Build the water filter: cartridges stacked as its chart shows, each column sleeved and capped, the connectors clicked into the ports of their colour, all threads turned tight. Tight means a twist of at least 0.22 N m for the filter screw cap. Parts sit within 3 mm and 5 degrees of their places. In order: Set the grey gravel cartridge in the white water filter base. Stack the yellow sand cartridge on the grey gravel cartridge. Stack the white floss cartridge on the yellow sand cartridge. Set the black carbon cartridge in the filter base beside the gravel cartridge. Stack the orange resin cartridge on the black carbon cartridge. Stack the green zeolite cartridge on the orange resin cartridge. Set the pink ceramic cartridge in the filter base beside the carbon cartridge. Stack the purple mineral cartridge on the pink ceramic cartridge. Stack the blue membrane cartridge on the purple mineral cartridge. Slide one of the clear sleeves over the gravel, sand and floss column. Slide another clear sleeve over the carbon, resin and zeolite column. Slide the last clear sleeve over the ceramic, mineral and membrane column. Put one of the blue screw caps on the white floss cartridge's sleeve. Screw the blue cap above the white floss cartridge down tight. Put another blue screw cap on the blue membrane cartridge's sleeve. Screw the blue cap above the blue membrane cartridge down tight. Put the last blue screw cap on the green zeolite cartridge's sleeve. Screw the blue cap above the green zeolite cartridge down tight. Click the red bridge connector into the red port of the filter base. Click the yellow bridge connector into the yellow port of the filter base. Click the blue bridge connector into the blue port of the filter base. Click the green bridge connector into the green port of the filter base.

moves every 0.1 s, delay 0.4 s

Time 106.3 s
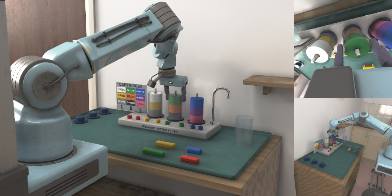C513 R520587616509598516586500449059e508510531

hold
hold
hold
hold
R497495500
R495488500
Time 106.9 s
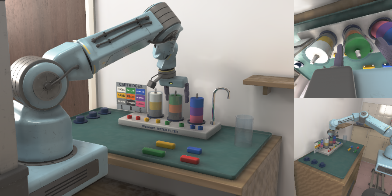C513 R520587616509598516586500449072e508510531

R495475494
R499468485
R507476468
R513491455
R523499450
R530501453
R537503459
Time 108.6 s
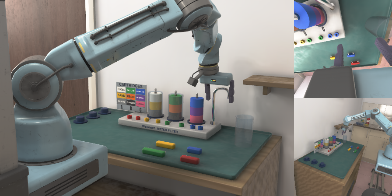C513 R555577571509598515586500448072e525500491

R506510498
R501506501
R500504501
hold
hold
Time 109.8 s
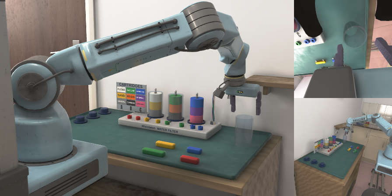C513 R572584560509598515586500448072e531511483

R503516502
R505508499
hold
hold
R500500500500500500483
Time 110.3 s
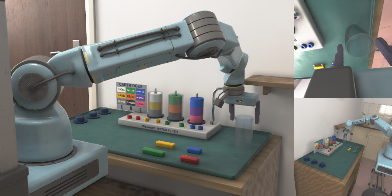C513 R572593562509598515586500449072e532516486

hold
R501500500
hold
hold
hold
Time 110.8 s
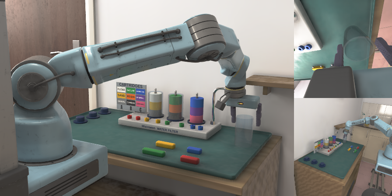C513 R573594562509598515586500449069e532518486

R500491500500500500496
R499482501
R492469504
R484462508
R475460513
R467463518
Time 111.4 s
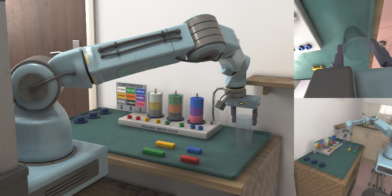C513 R574593562509598515586500449058e532517486

R463465520
R463465520
R463465520
R464466520
R464467524
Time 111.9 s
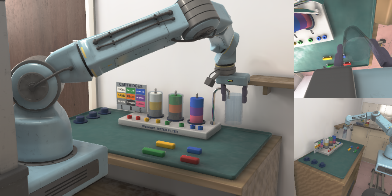C513 R563574567509598515586500449058e527503487

R466472527
R473485537500500501500
R484499545
R498509548
R508511543
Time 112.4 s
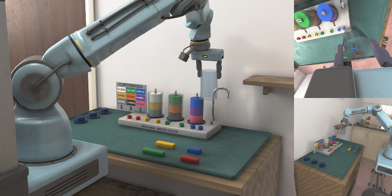C513 R544556578509598515586500449058e518488494

R510515528
R506518514
R504514503
R502508501
R500504500
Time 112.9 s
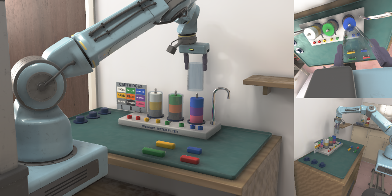C513 R538554601508599515586501449058e512495515

hold
hold
R501500500
hold
hold
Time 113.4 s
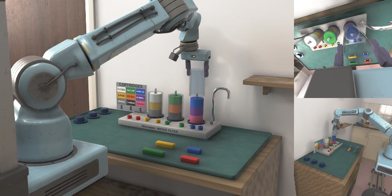C513 R539561605508599515586500449058e513501519

hold
R500503500
R500505500
R501506500
R501505500
R500504500
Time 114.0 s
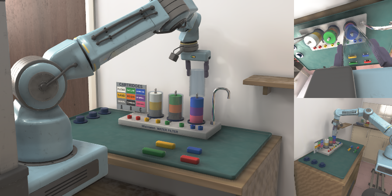C513 R539561604508599515586500449058e513501519

R500502500
hold
R500500500
hold
hold
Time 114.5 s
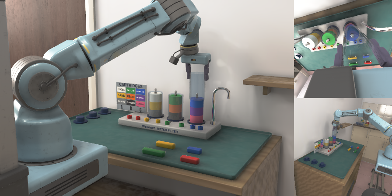C513 R539564605508599515586500449058e514502519

hold
R500508500501500499500
R499518500
R499528500
R500532500
R500533500
R501528500
R500519500
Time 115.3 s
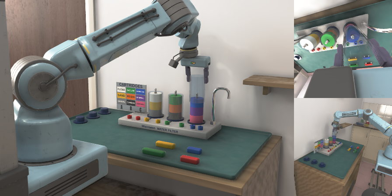C513 R539568605509598516586500449058e514504519

R500510500
R499504500
R500502500
hold
hold
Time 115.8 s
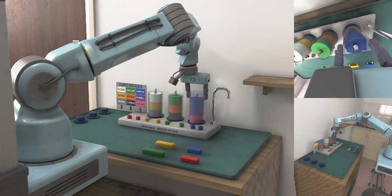C513 R539583605509598516586500449058e517511520

hold
R500502500
R500505499500500501500
R500506499
R500504500
R500502500
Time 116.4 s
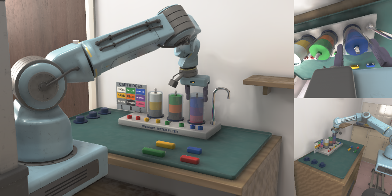C513 R539584605509598516586500449058e517512520

hold
R500501500
hold
hold
hold
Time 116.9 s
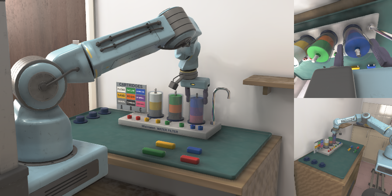C513 R539586605508598516586501449058e517513520

R500501500
R500502500500500500514
hold
hold
hold
hold
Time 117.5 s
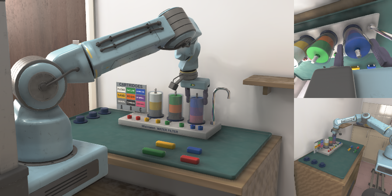C513 R539587605508598516586501449059e518513520

hold
R497495500
R494489500
R492476498
R488468495499499500500
R472474493499498500500
R456487494499497500500
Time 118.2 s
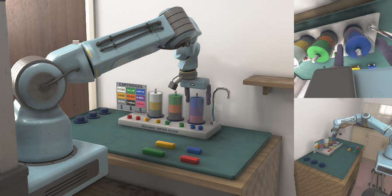C513 R538586605508598516586501449072e517513520

R448496496498496501500
R447500498497495501477
R447504503498495501500
R448507507498495501500
R449510512497495501500
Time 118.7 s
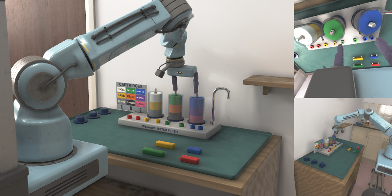C513 R524575602508599515588500452072e514501517

R450512515497495501500
R451513517498495501500
R451513517498495501500
R451514518498495501500
R451513518498495501500
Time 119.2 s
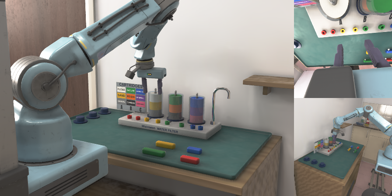C513 R495578605505599511592499460049e506495524

R451513518498495501500
R451513517498495501500
R452513517498495501500
R451513517497495501500
R451513517497496500500
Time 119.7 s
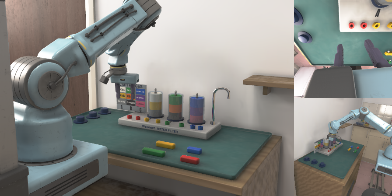C513 R469585614503600507595499469049e494500539

R452513517498496500500
R453513517498495501500
R456513516499495501500
R466517512499497501500
R478519507499498500500
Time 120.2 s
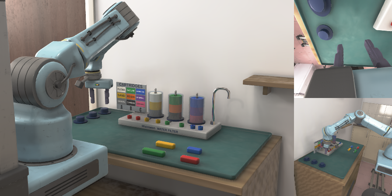C513 R442592624502600502597499477049e478509554

R490516504
R496511502
R500506500
R501503500
hold
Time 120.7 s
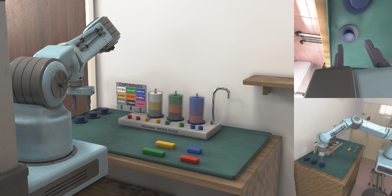C513 R424601630501600500599499484049e462520563

hold
hold
R499505500
R499511500500500501500
R499516500
R500516500
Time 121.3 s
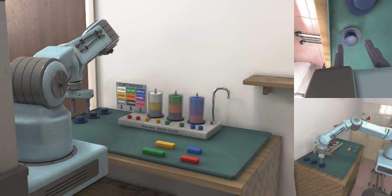C513 R424604630501600500599499484049e461522564

R502512499
R504506499
R504502499
hold
hold
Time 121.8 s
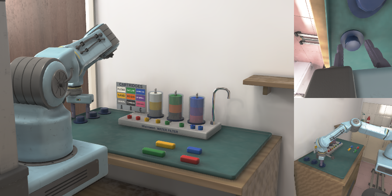C513 R423609630500600500599500484049e460526565

R500500500500500500481
hold
hold
hold
hold
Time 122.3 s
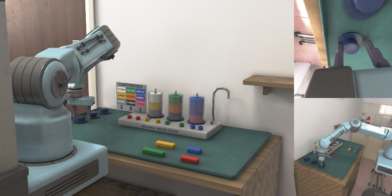C513 R425611630500600500599500484049e461527565

R500500500500500500494
hold
hold
R500492500
R502483500500499500500
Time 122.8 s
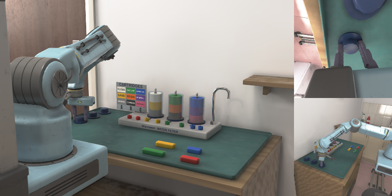C513 R425611630500600500599500484035e461527565

R511472498500498500500
R521466496500496500500
R533469494500494500500
R543476492500493500500
R547480492500492500500
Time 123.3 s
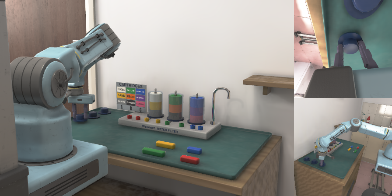C513 R425607630500600500599500484035e462525564

R548479492500491500500
R547479492500492500500
R548480491499492500500
R549479491500492499500
R549478492500491499500
